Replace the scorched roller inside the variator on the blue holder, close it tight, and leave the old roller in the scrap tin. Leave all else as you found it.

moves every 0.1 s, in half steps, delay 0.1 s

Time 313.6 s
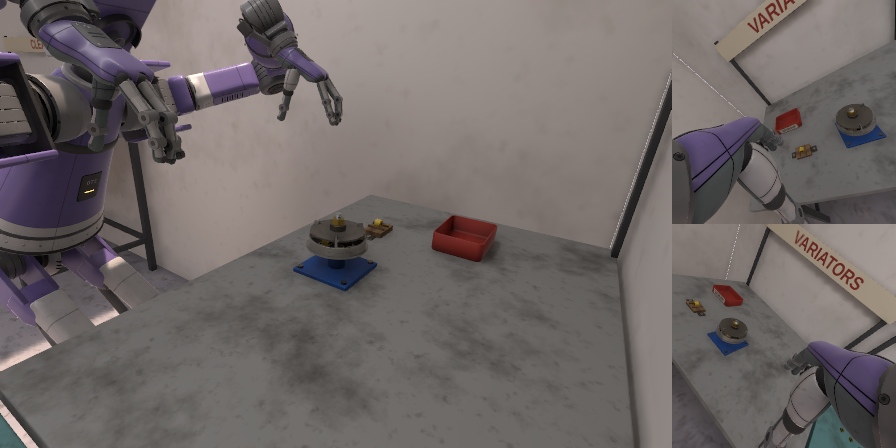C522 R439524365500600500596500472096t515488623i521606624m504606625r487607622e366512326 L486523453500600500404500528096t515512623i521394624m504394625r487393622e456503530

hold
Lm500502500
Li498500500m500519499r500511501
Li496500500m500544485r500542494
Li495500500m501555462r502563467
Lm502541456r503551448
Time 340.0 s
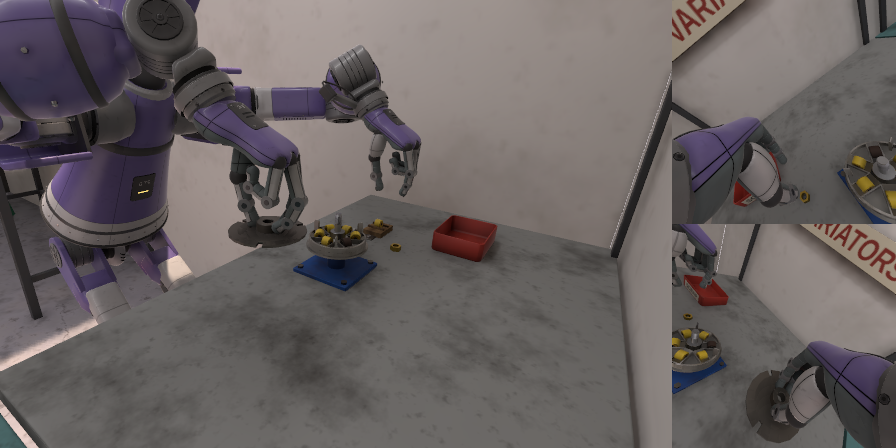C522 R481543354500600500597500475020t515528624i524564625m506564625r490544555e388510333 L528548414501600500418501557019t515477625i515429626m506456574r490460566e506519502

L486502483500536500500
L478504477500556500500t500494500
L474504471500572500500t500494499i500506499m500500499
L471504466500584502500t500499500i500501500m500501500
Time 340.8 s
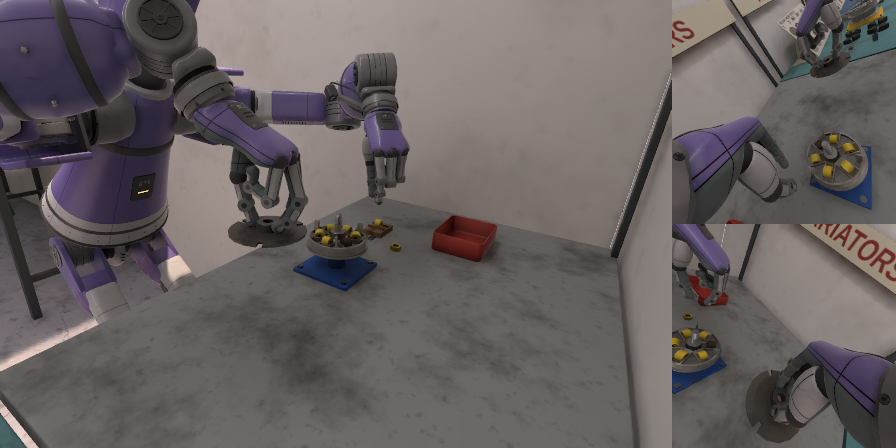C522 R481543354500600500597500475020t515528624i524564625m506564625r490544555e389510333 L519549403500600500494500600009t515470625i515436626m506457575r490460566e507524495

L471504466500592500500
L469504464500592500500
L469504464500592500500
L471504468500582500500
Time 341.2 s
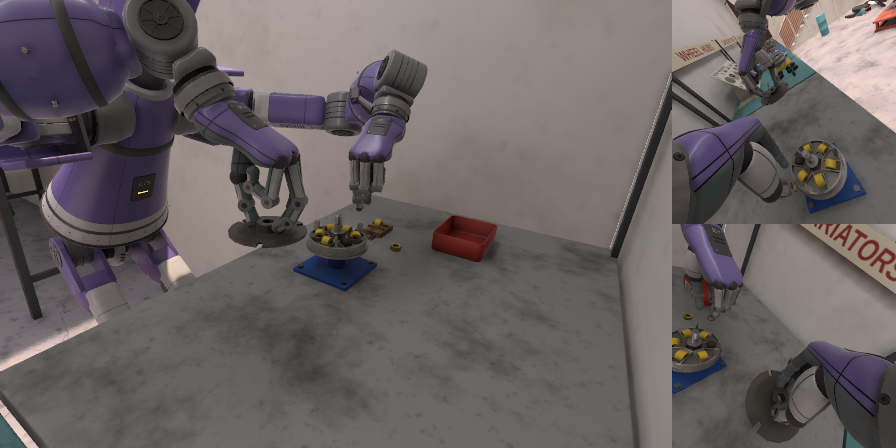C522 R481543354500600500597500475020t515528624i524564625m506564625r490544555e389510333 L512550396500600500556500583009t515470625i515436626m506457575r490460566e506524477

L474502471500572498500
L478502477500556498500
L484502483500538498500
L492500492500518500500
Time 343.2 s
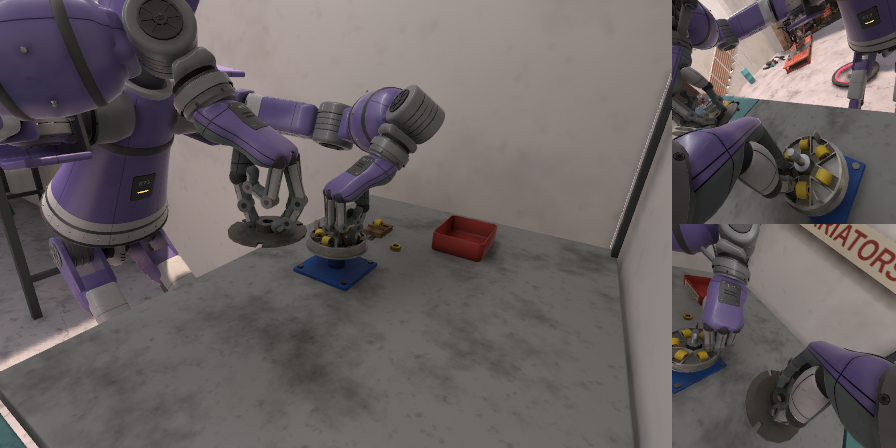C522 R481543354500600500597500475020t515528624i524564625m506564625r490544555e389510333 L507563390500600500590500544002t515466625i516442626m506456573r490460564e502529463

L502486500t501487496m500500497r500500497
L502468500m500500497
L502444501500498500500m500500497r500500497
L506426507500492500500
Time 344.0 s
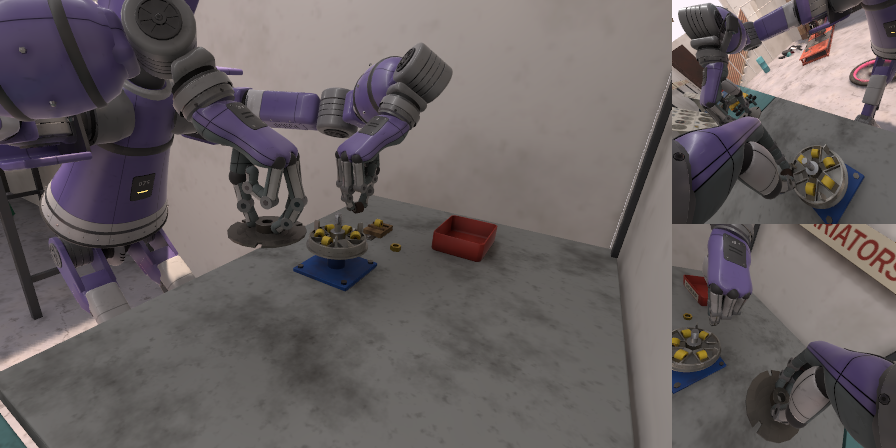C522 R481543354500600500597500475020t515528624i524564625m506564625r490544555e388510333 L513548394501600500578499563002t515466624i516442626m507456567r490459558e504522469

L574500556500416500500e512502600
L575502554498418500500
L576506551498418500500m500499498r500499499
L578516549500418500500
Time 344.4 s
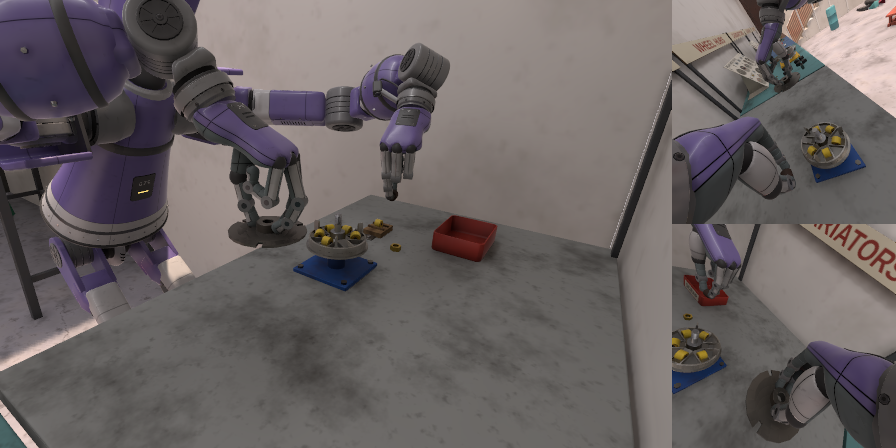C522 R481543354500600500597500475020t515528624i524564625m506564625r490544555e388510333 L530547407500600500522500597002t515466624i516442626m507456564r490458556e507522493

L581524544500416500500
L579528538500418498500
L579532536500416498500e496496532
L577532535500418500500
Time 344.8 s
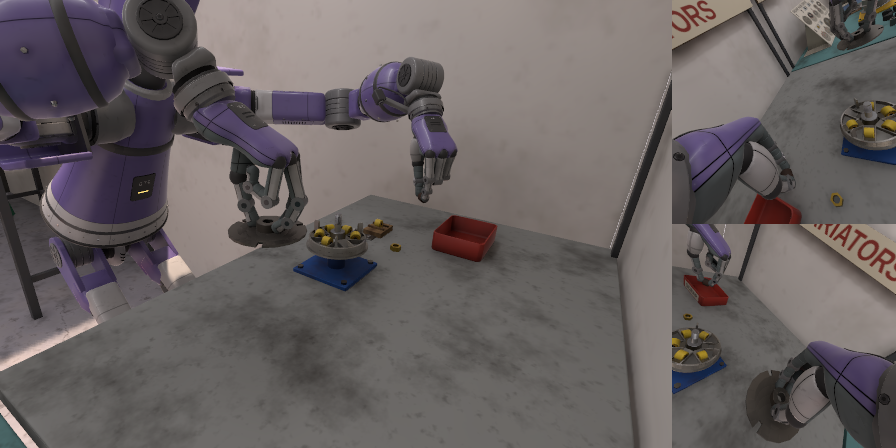C522 R481543354500600500597500475020t515528624i524564625m506564625r490544555e388510333 L547552416500600500464500593002t515466624i516442626m507455563r490457556e506523502

L577532535500416500500
L577534535500418500500
L569530530500426498500
L560526526500436498500
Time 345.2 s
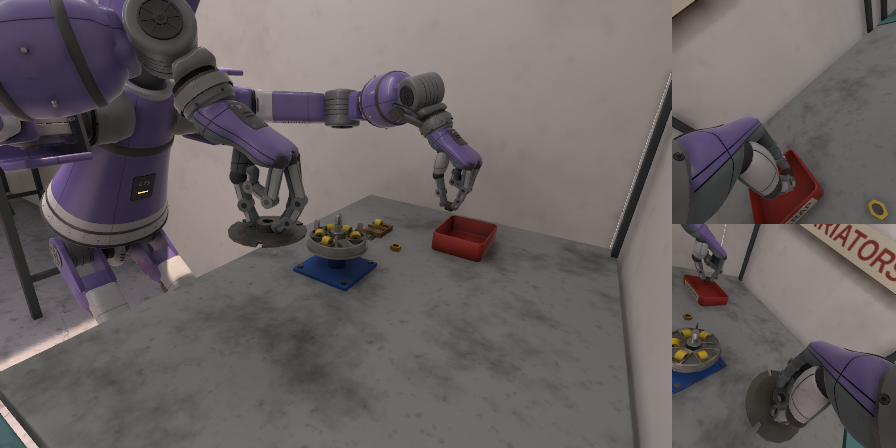C522 R481543354500600500597500475020t515528624i524564625m506564625r490544555e389510333 L563558423500600500419500558002t515466624i516442626m507455563r490457556e506523501

L544520518502452500500
L532516515502466500500
L516508506
hold
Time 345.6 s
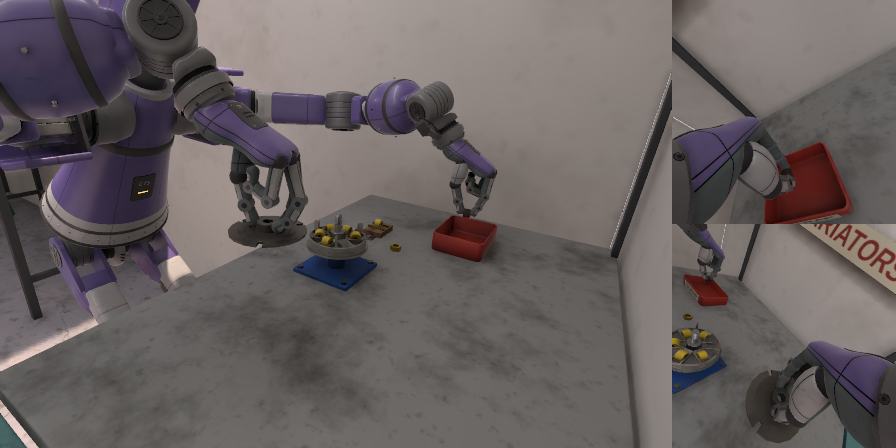C522 R481543354500600500597500475020t515528624i524564625m506564625r490544555e389510333 L571562427500600500405500531002t515466624i516442626m507455563r490457556e506524497

L500500500500500500500
hold
hold
L499518496
L500536492
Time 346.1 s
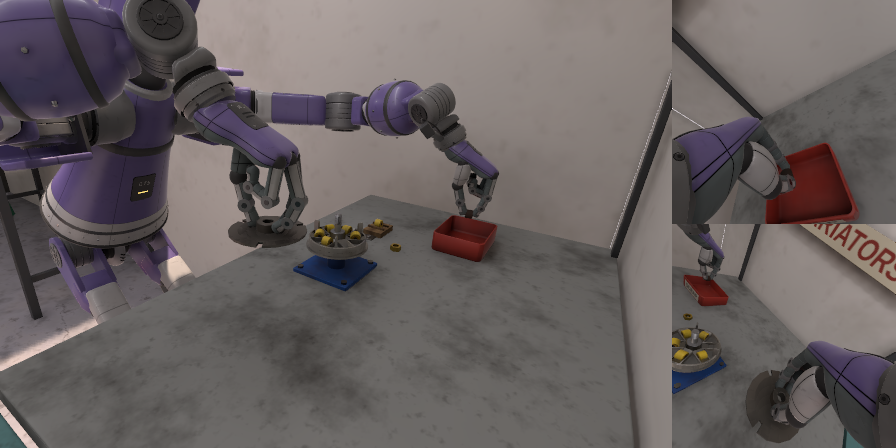C522 R481543354500600500597500475020t515528624i524564625m506564625r490544555e389510333 L572562427500600500405500530002t515466624i516442626m507455563r490457556e506524497

L501554494e500514498
L501556498e498518500
L500546502e499518502
L498532500t501491498i502510497e499514502
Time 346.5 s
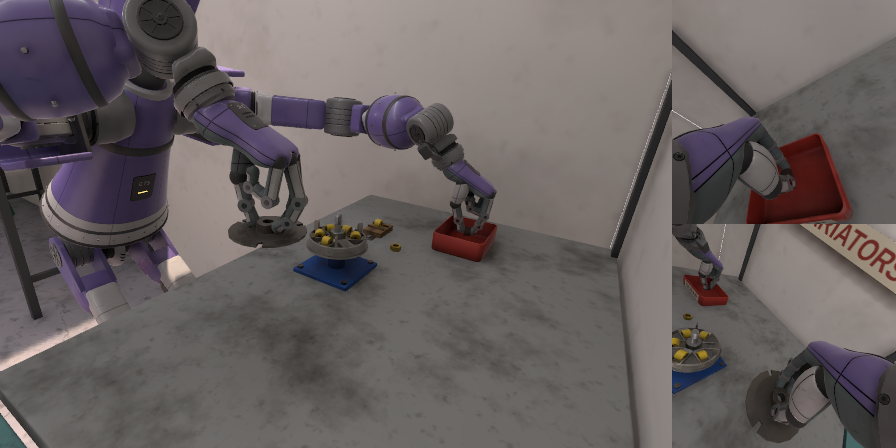C522 R481542354500600500597500475020t515528624i524564625m506564625r490544555e389510333 L572574426500600500405500530002t515466624i516442626m507455563r490457556e506528496

L500518500t500497499i500503499
Lt500501500i500499500
L500502500t500501500
Lt500502500i500498500
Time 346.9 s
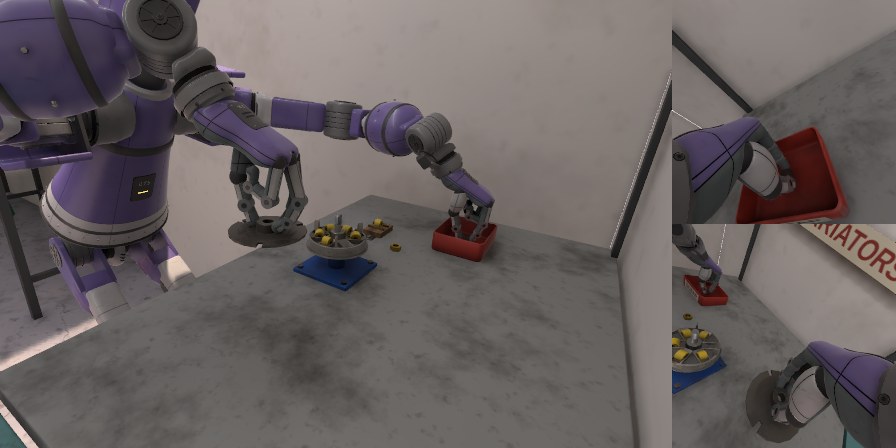C522 R481543354500600500597500475020t515528624i524564625m506564625r490544555e389510333 L572576426500600500405500530005t515467625i516440626m507455563r490457556e506529496

Lt500502500i499498500
Lt500505500i499493500m500500502r500501502
Ri499489497 Lt500505500r500501505
Lt500498500i500500499m500501507r500503506
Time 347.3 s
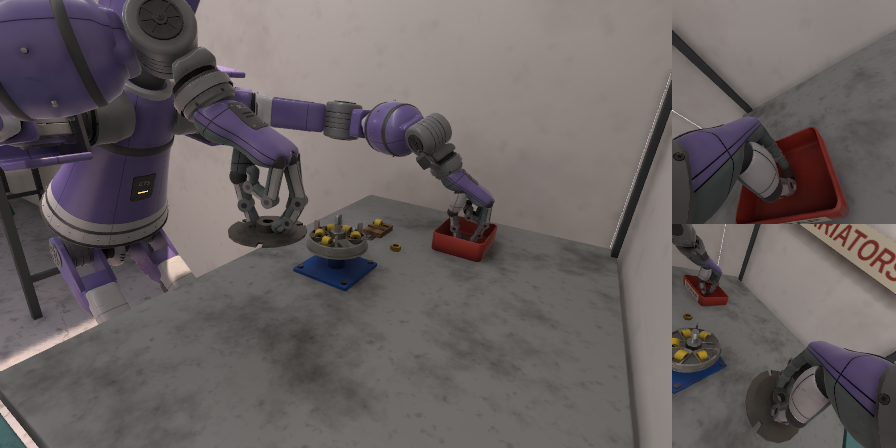C522 R481543354500600500597500475020t515529624i524564625m506564625r490544555e389510333 L572576426500600500405500530012t515472625i515435626m507455564r490458558e506529496

L500486500t500501500i500499500m500503506r500502506
L500470500m500501507r500501505
L498444500t500502500i500499500m499500505r500500504
L492424502
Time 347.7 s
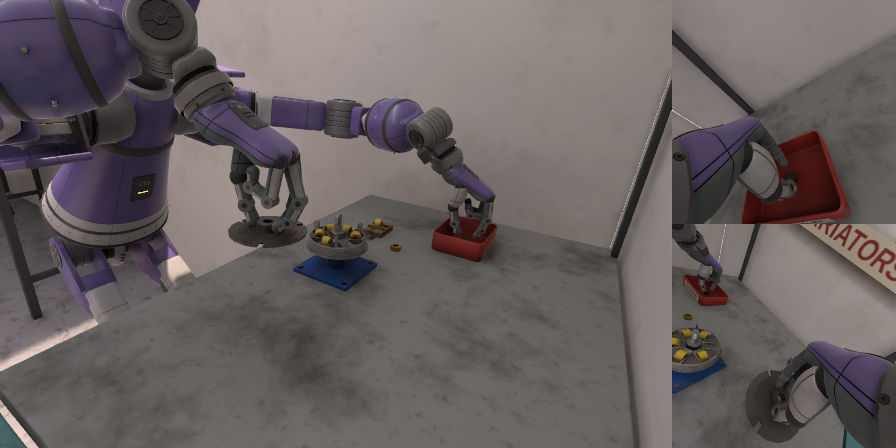C522 R481543354500600500597500475020t515529624i525563626m506564625r490544555e389510333 L572573426500600500405500530011t515472625i515434626m507457571r490460564e506528496

L464424511500506500500
L428446524500514500500m500500501
L401470535500518500500e484488584
L388490538500520500500e477492590
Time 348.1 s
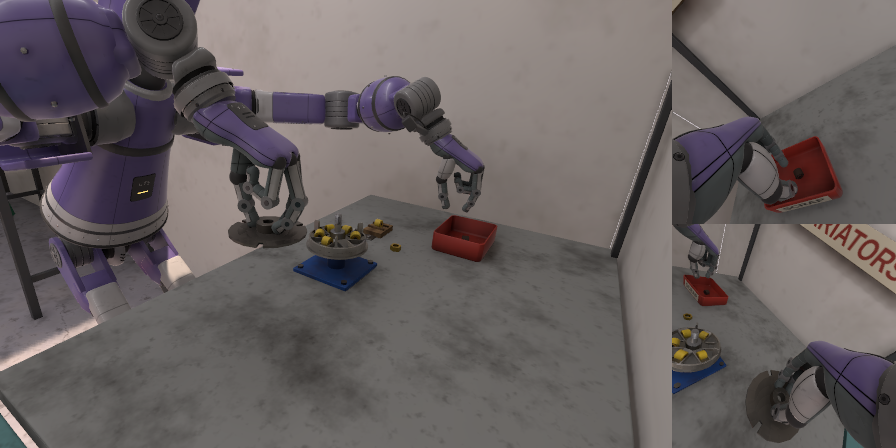C522 R481543354500600500597500475020t515529624i525563626m506564625r490544555e389510333 L559559430501600500407501538012t515472625i515434626m506457574r490460566e505523507

L382502537500522502500
L383508537501522504500
L393506533501520504500
L404508530500518502500
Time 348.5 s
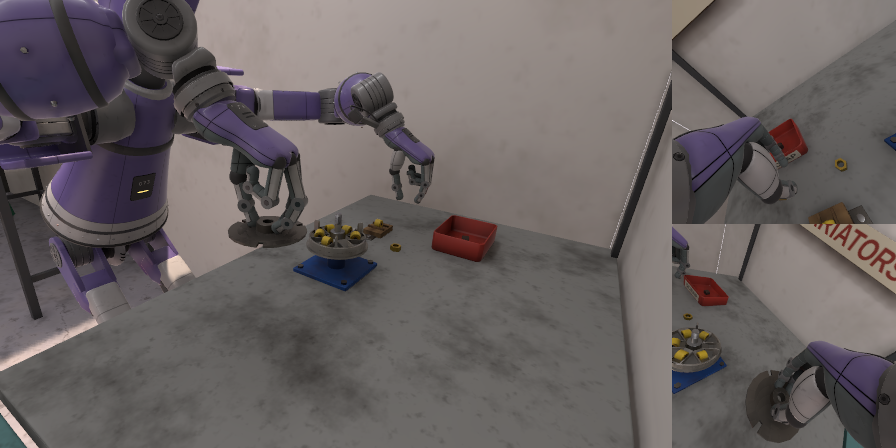C522 R481543354500600500597500475020t515529624i525563626m506564625r490544555e388510333 L536559437501600500414501551012t515472625i515434626m506457574r490460566e499523523

L435514520500512502500
L464526511
L488524503
L497514503
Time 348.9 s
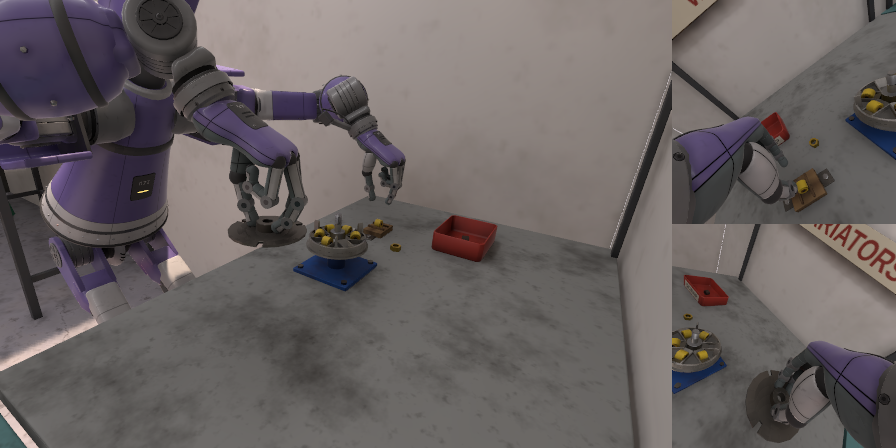C522 R481543354500600500597500475020t515529624i525563626m506564625r490544555e388510333 L527563440501600500417500555012t515472625i515434626m506457574r490460566e496524528

hold
hold
L500516498
L500532498500498500500
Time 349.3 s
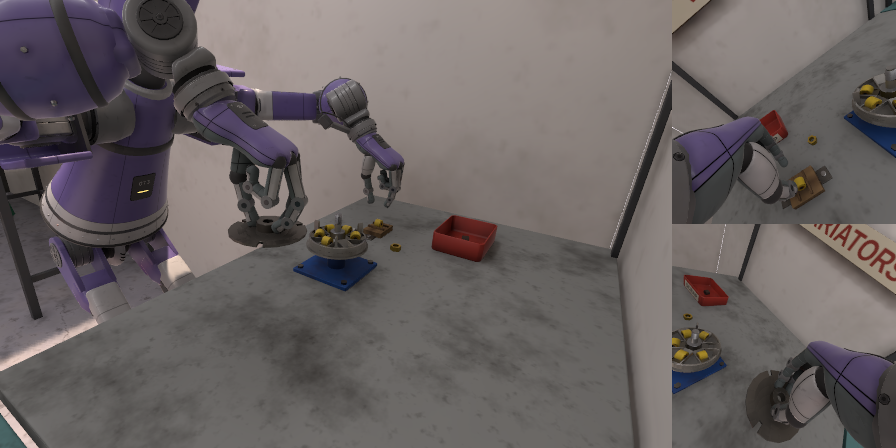C522 R481543354500600500597500475020t515529624i525563626m506564625r490544555e388510333 L527564440500600500417500555012t515472625i515434626m506457574r490460566e496525529

Rt503521494 L500544500
L500544500e499506502
L500536500
L500526500t500496500i500504500
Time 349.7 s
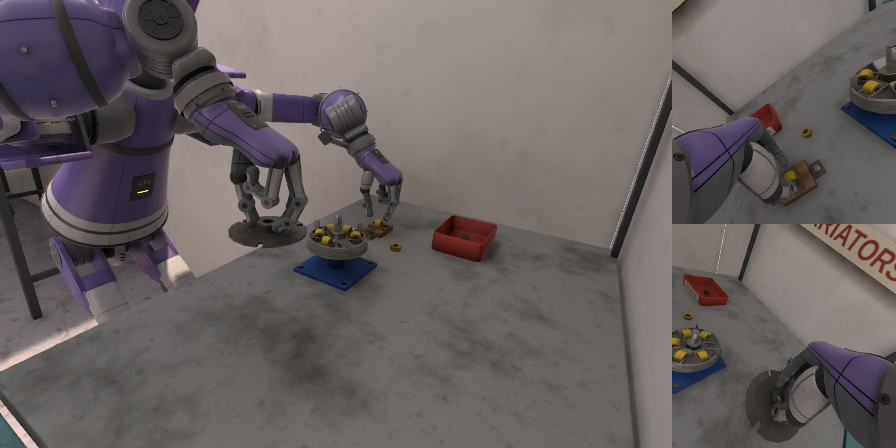C522 R481543354500600500597500475020t515529625i525564626m506564625r490544555e389510333 L527573440500600500416500555012t515472625i515434626m506457574r490460566e496526529

L500514500t500494500i500506500
L500506500t500494500i500506500
L500502500t500494500i501506500
Lt500495500i501506500
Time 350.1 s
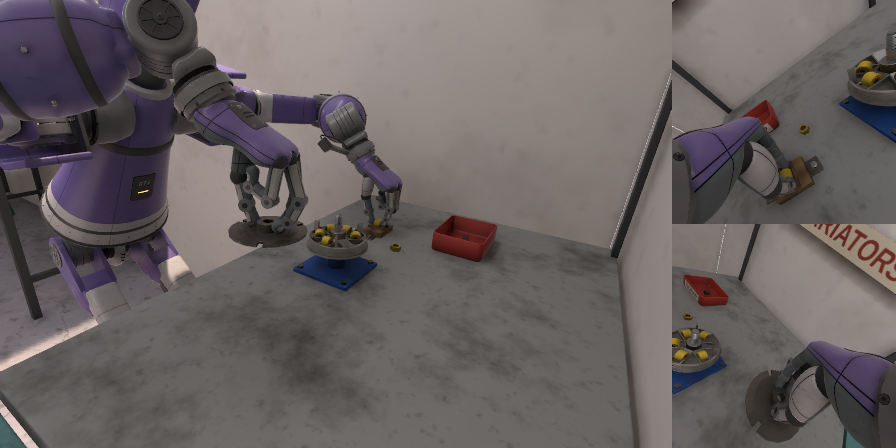C522 R481543354500600500597500475020t515529625i525564626m506564625r490544555e389510333 L527575440500600500416500554003t515467625i515440626m506457574r490460566e496527529

Lt500497499i500504499
Lt501493497i501508497m500500499r500500499
L500498500t501489496i502512495m500500497r500500497
L500484500t501487496
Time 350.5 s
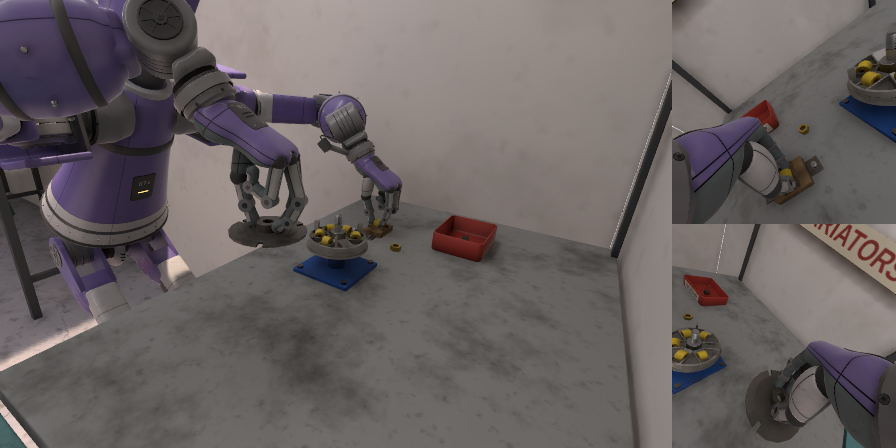C522 R481543354500600500597500475020t515529625i525564626m506564625r490544555e389510333 L527575440500600500416500554002t515466624i516442626m506457573r490460565e496527529

L498464499500502500500m500500497r500500497
L493438489500516500500t501487496i502511496m500500497r500500497
L487424474500534500500m500500497
L479430456500560500500m500500497r500500497
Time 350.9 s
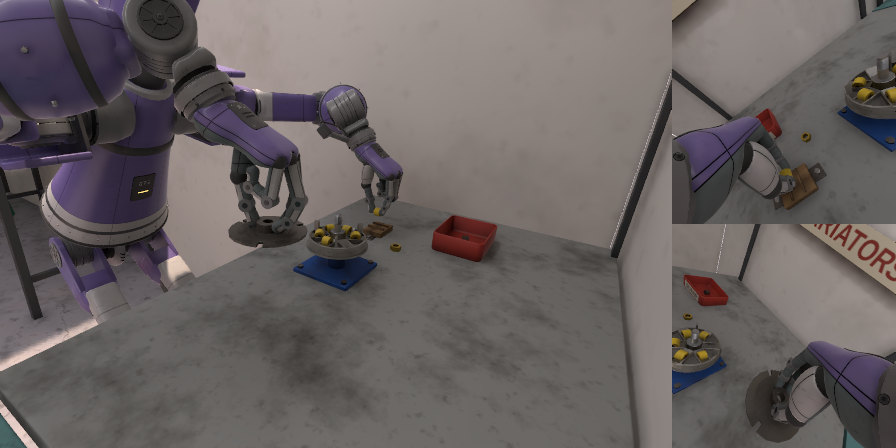C522 R481543354500600500597500475020t515529625i525564626m506564625r490544555e389510333 L525564438500600500423500563002t515466624i516442625m506456569r490460561e496524528

L469442442500580500500
L466452436500588502500m500500497r500499497
L468452436500590500500e525486444
L467456434498590500500e527490434
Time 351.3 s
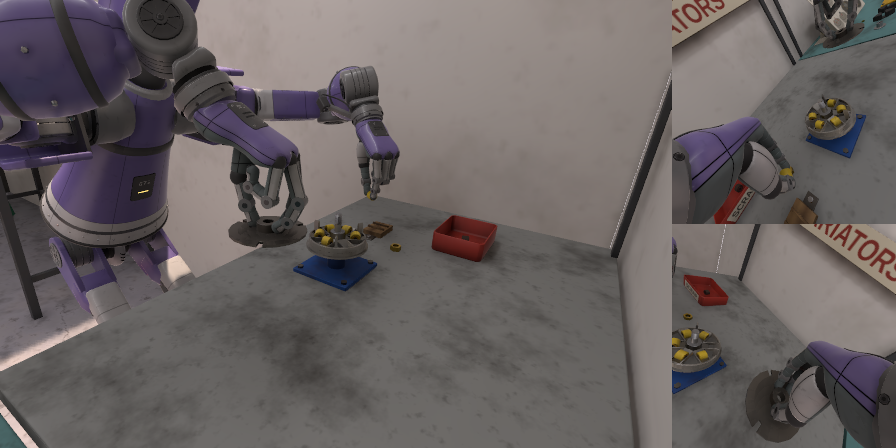C522 R481543354500600500597500475020t515529625i525564626m506564625r490544555e389510333 L520554427500600501464499593002t515466624i516442625m506456566r490459558e499523522

L466462430498592500500m500500497r500499499e530492412
L469480425500592500500e528498396
L474494420500592500500
L475502416500592500500t502488496m500499499r500499499
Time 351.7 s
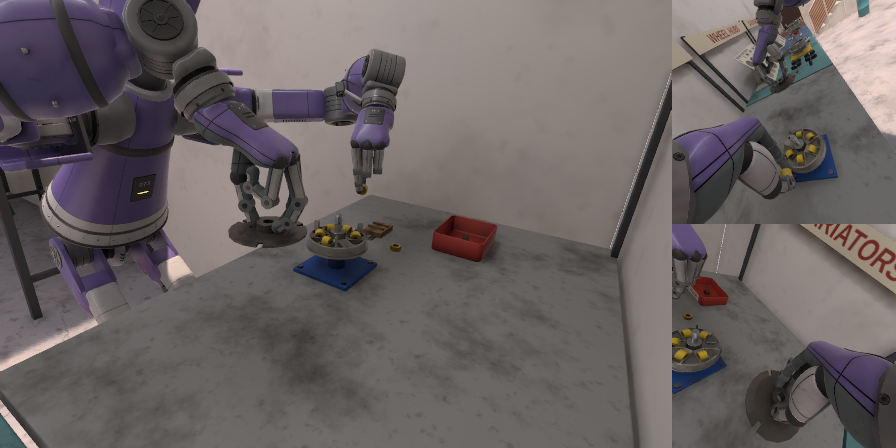C522 R481542354500600500597500475020t515529625i525564626m506564625r490544555e389510333 L513548410500600500536500593002t515465624i516442625m506456563r490458557e506521499

L476508419500588500500
L478508427498582499500
L480506435498570499500
L486504450500554498500
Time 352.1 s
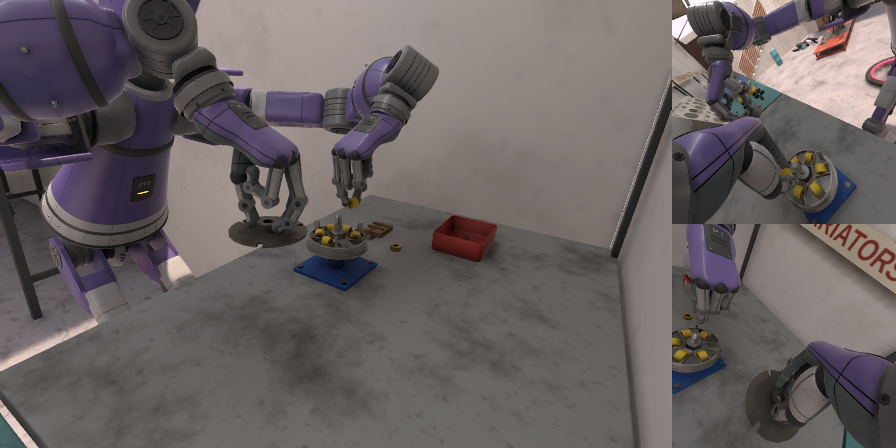C522 R481543354500600500597500475020t515529625i525564626m506564625r490544555e389510333 L508549394499600500581501558002t516465624i516441626m506455563r490457556e505521471

L489502466500536498500
L496502484500518498500
hold
hold
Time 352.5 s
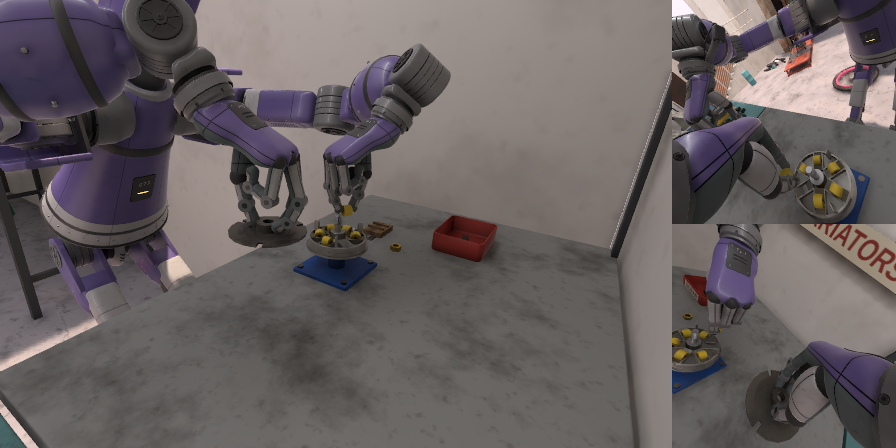C522 R481543354500600500597500475020t515529625i525564626m506564625r490544555e389510333 L507549390500600500590500544002t516465624i516441626m506455563r490457556e502520461

hold
L502520500
L502540500e503512505
L502556500
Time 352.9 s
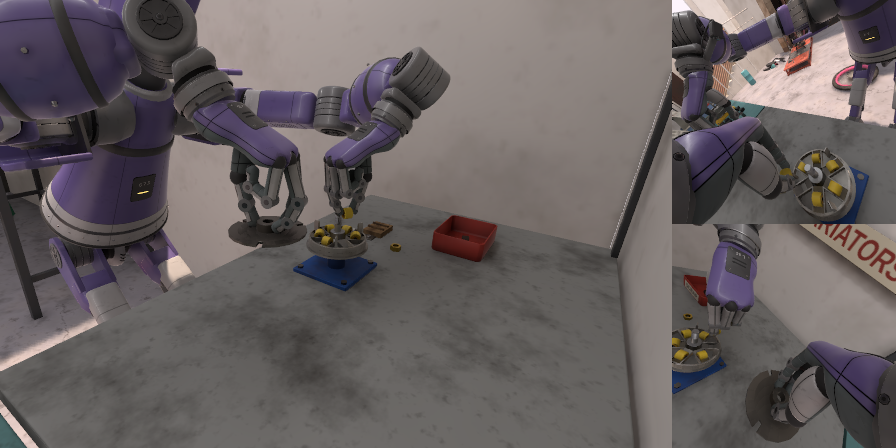C522 R481543354500600500597500475020t515529625i525564626m506564625r490544555e389510333 L507553390500600500590500544002t516465624i516441626m506455563r490457556e502522461

L502556501
L500548502
L500530500t501491497i501509497
L500516500t500497499i500503499
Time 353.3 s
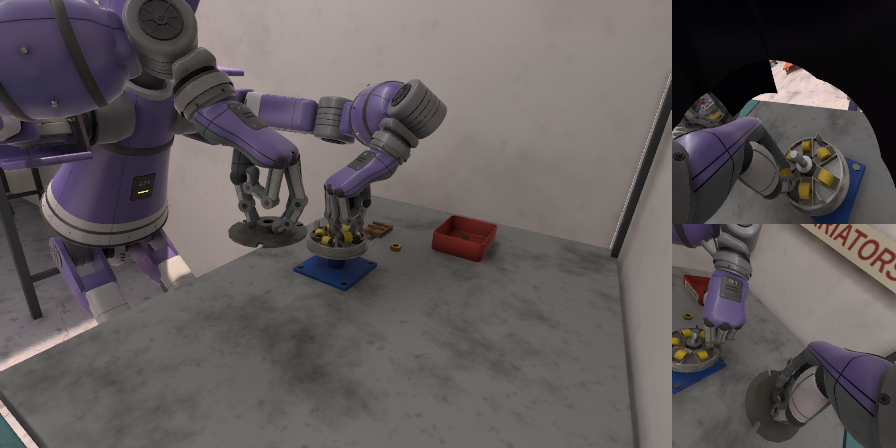C522 R481543354500600500597500475020t515529625i525564626m506564625r490544555e389510333 L507563390500600500590500544002t515465624i516441626m506455563r490457556e502526463

L500506500t500501500i500499500
L500502500t500501500i500499500
Lt500502500i500498500
Lt500502500i500498500
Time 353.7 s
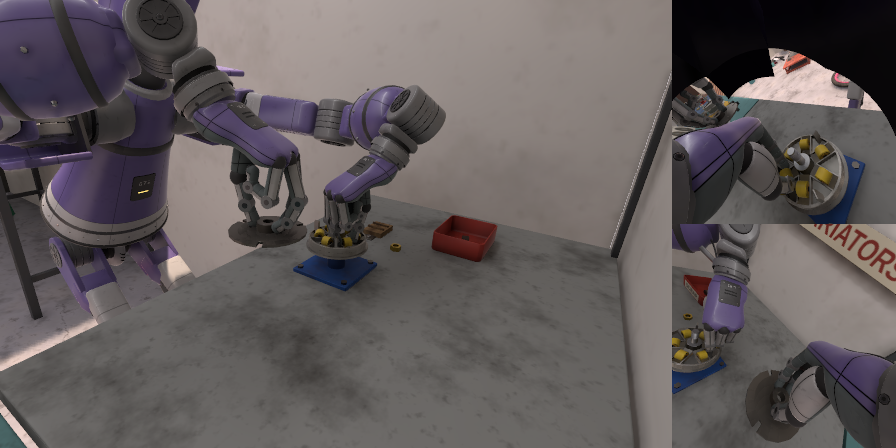C522 R481543354500600500597500475020t515529625i525564626m506564625r490544555e389510333 L507563390500600500590500544005t515467624i516440626m506455563r490457556e502527463

Lt500502500i500497500
hold
hold
L500484500t500504500i499495500m500500502r500501503
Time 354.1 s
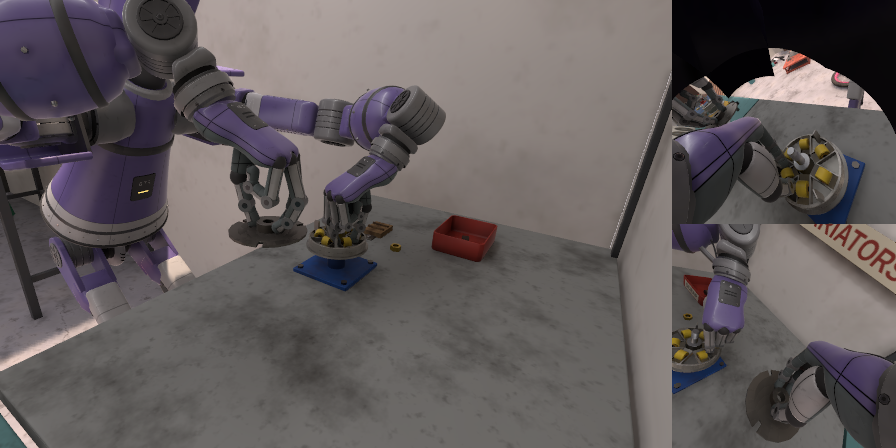C522 R481543354500600500597500475020t515529625i525564626m506564625r490544555e389510333 L507564390500600500590500544008t515469624i516437626m506455563r490457556e502527463

L500466500t500505500i499495500m500501507r500501505
L500442502500496500500m500500506r500501506
L506428507500488500500i499497500m500500503r500501506
L520440524502462500500t500501500i500499500m500502504r500501505e514474550
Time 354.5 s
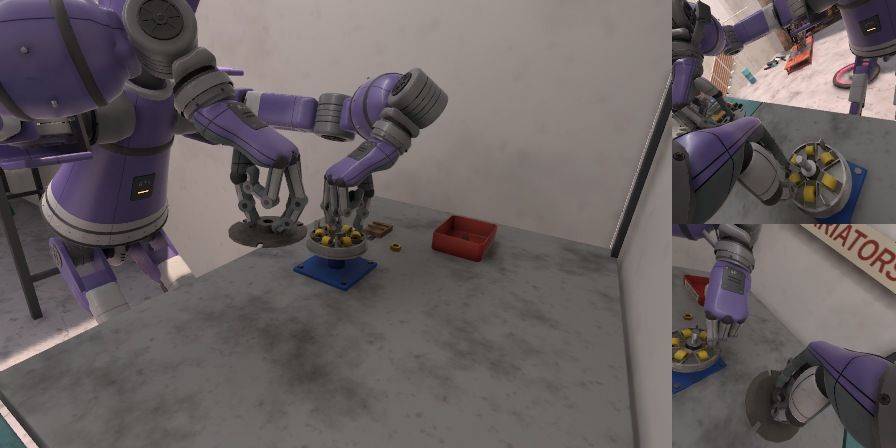C522 R481543354500600500597500475020t515529625i525564626m506564625r490544555e389510333 L507553390500600500588500547015t515474624i515432626m506456569r490459562e502522463

L532466539500434500500m500502504e525488595
L541488550500418500500m500500505
L542498552500412500500m500500502r500500501
L541502548499414502500m500499502
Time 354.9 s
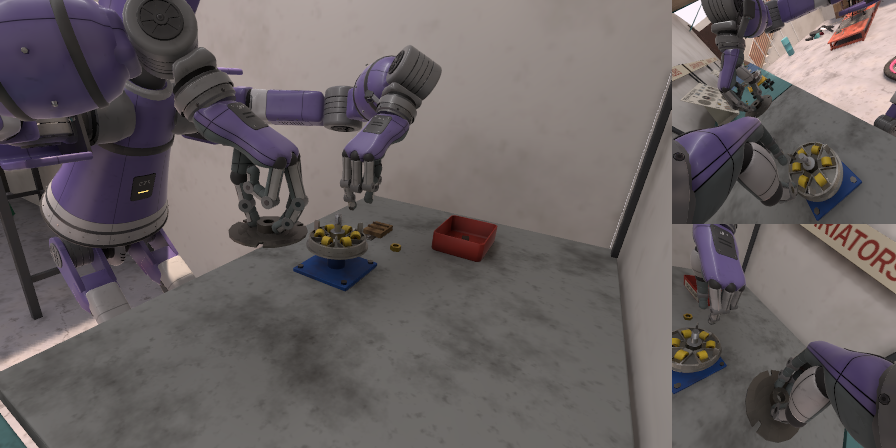C522 R481543354500600500597500475020t515529625i525564626m506564625r490544555e389510333 L515549399501600501552499585015t515474624i515431626m507457573r490459565e507521484

L539504548498414500500
L539504548500416500500e494490586
L541508550500414500500e491486579
L540518544500414502500e490490560
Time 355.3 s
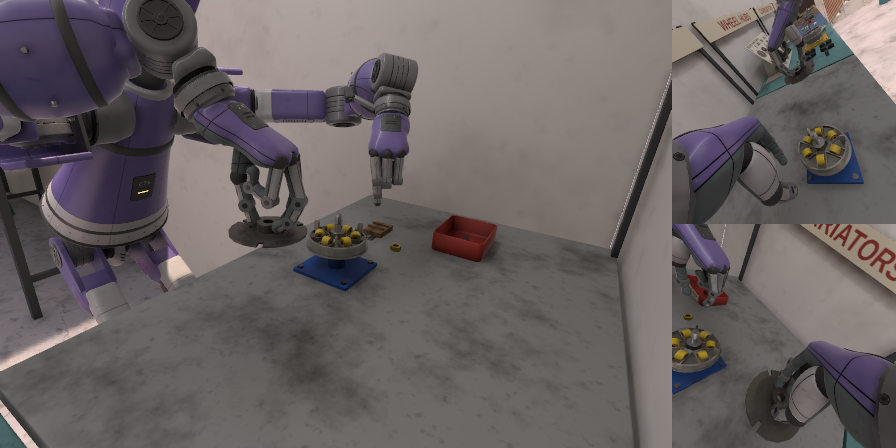C522 R481543354500600500597500475020t515529625i525564626m506564625r490544555e388510333 L522550408501600501503499600015t515474624i515431626m507457574r490459566e506521498

L538530536498414500500e491500546
L536540528500414500500e493504531
L533546525500416500500e497508513
L530546521500424500500e500508500
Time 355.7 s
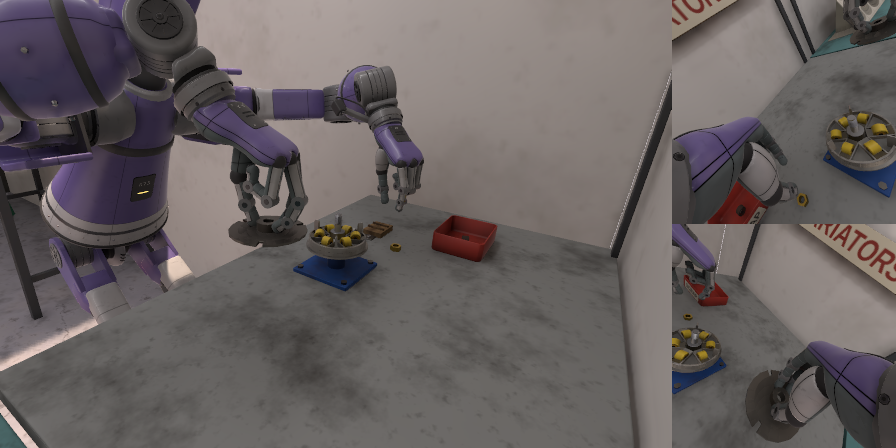C522 R481542354500600500597500475020t515529625i525564626m506564625r490544555e389510333 L531557416500600500440500580015t515474624i515431626m507457574r490459566e504520509

L525546519500434500500
L517542510500460500500
L507540504500482500500
L502524501
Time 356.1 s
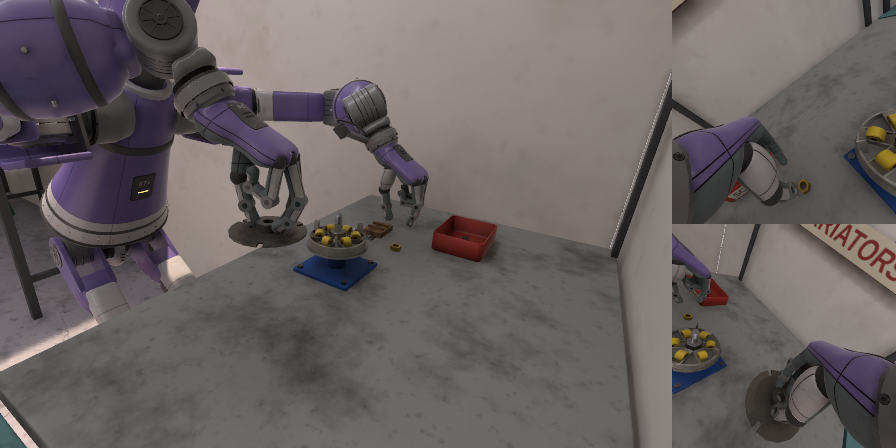C522 R481543354500600500597500475020t515529625i525564626m506564625r490544555e389510333 L534566418500600500418500557015t515474624i515431626m507457574r490459566e505523507

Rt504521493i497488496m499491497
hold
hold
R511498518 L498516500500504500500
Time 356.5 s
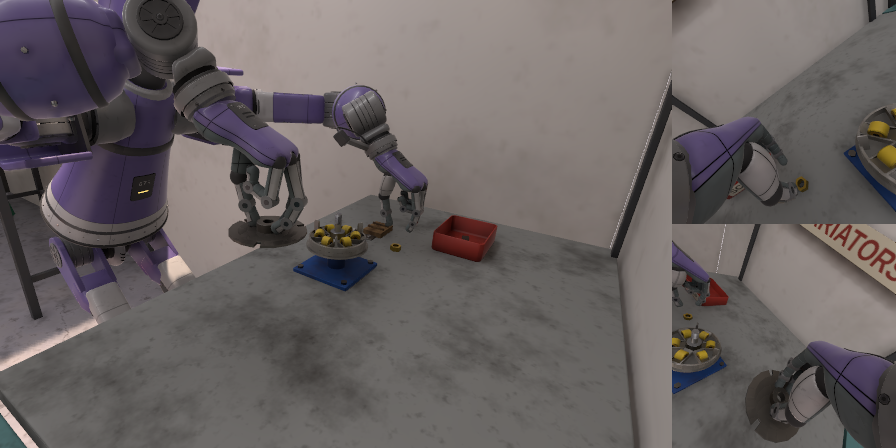C522 R481543354500600500597500475020t517529625i524564626m505563625r490544555e389510333 L534568418500600500417500557015t515474624i515431626m507457574r490459566e505524508

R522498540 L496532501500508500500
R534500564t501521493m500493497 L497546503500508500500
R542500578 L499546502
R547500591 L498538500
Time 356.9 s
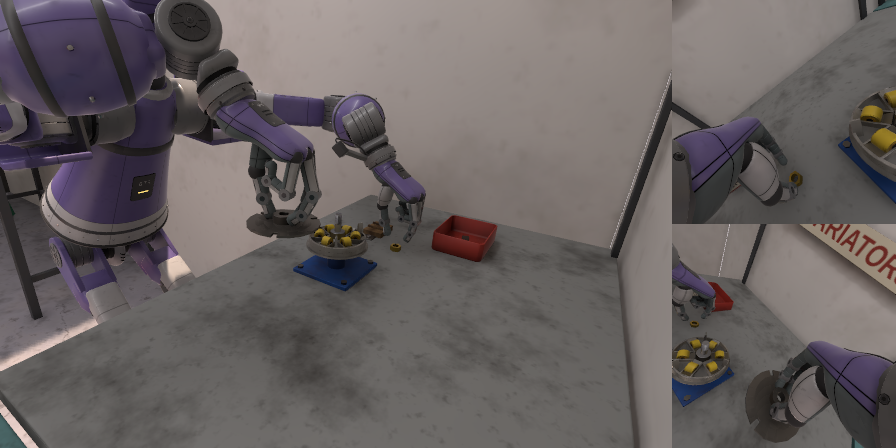C522 R488543366500600500597500475020t516529625i524564626m505563625r490544555e398508336 L534575419500600500420500560015t515474624i515431626m507457574r490459566e504527509

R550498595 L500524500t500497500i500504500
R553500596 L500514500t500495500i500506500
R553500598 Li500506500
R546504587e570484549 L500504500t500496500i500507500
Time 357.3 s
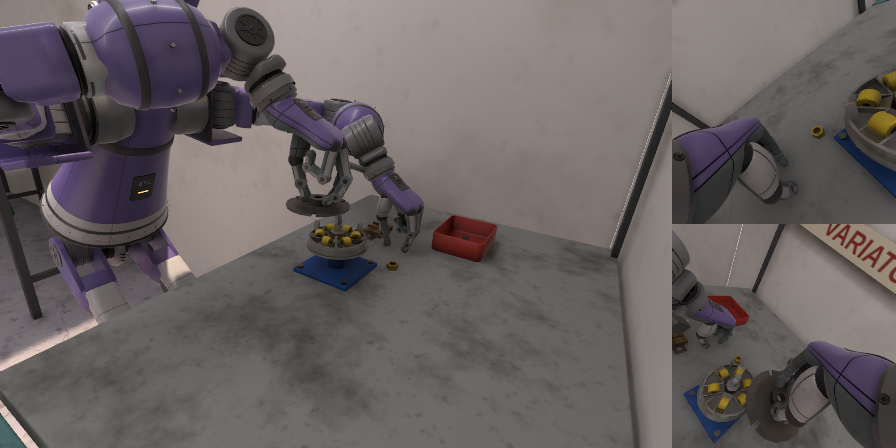C522 R497543383500600500597501475020t516529625i524564626m505563625r490544555e411506342 L534579418500600500420500560011t515471624i515434626m507457574r490459566e504529509

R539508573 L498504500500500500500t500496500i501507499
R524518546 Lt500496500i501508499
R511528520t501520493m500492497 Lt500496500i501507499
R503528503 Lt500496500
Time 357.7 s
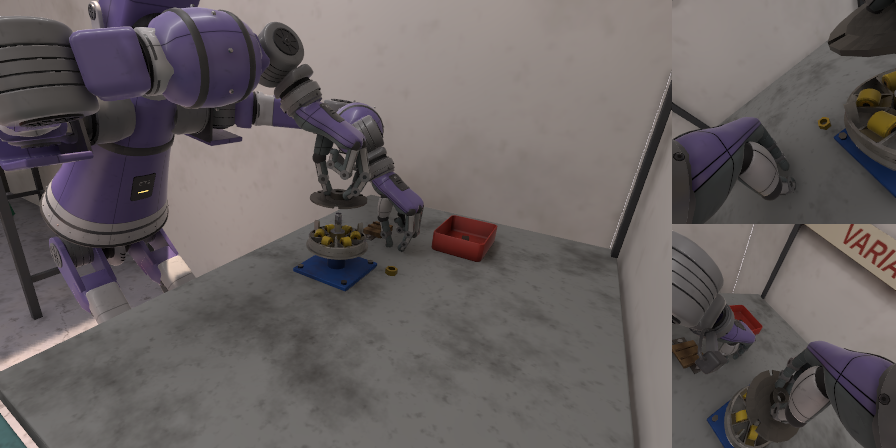C522 R504546396500600500597500475020t516529625i524564626m505563625r490544555e424505351 L534579418500600500420501560002t515466624i516443625m507457574r490459566e504529509

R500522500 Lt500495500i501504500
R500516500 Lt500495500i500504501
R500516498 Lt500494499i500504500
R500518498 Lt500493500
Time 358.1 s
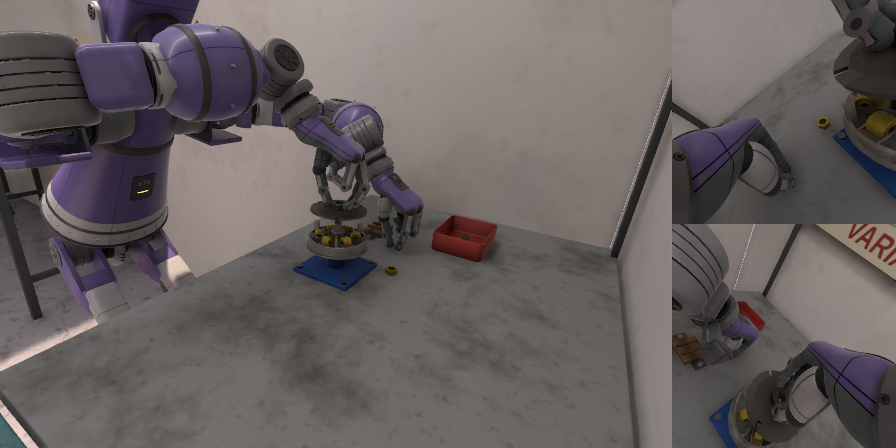C522 R504551396500600500597500475020t515529624i524564626m505563625r490544555e424508351 L534579418500600500420500560000t515463625i516447626m507457574r490459566e504529509

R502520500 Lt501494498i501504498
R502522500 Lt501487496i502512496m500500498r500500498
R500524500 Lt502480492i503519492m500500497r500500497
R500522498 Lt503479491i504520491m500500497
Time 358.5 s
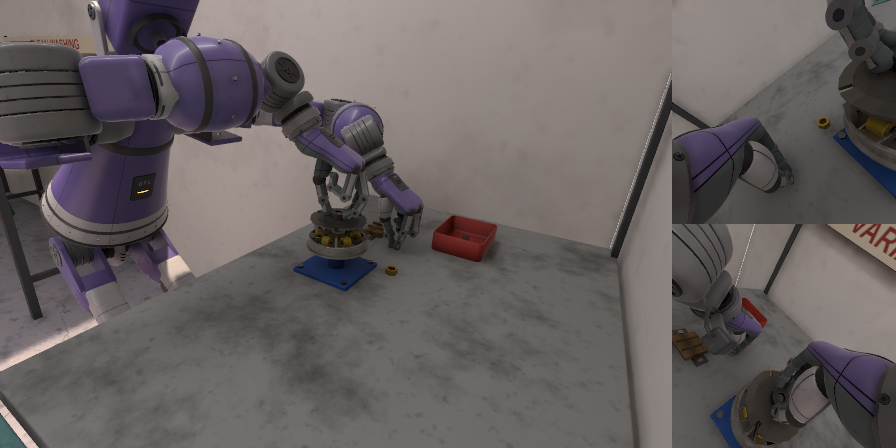C522 R504555396500600500597500475020t515529624i524564626m505563625r490544555e424510350 L534579418500600500420500560000t515460624i517450625m507457573r490459564e504529509

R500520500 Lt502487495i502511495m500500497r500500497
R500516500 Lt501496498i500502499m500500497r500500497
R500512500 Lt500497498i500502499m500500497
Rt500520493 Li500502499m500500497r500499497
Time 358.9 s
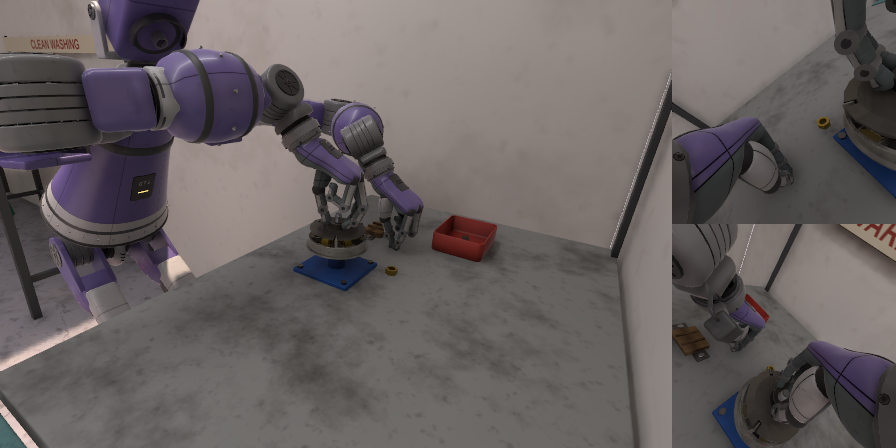C522 R504559396500600500597500475020t515529624i524564626m505563625r490544555e424512350 L534579418500600500420500560000t515460624i518449625m507457569r490459561e504529509

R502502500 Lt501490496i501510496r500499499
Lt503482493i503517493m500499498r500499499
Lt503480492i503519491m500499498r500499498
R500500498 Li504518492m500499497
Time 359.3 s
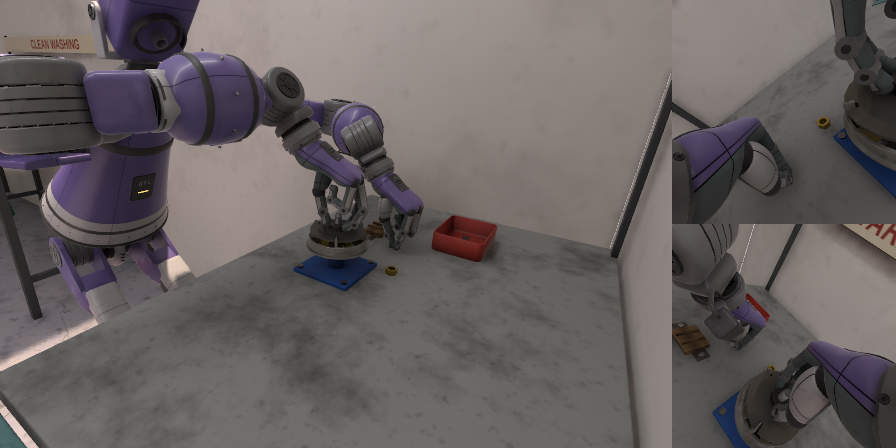C522 R504559396500600500597500475020t514528624i524563626m505563625r490544555e424512350 L534579418500600500420500560000t513459623i517451625m507456566r490458559e504529509

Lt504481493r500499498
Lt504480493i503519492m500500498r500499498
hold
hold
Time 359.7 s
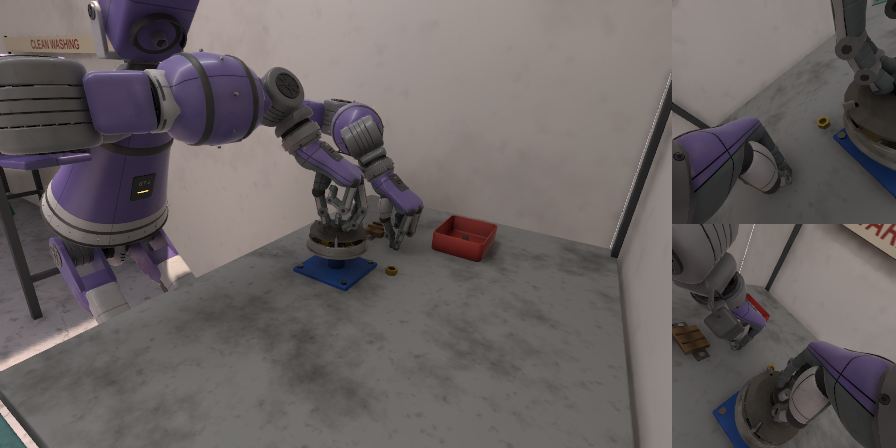C522 R504559396500600500597500475020t514529624i524563626m505563625r490544555e424512350 L534579418500600500420500560000t513459624i518451625m507455563r490457556e504529509

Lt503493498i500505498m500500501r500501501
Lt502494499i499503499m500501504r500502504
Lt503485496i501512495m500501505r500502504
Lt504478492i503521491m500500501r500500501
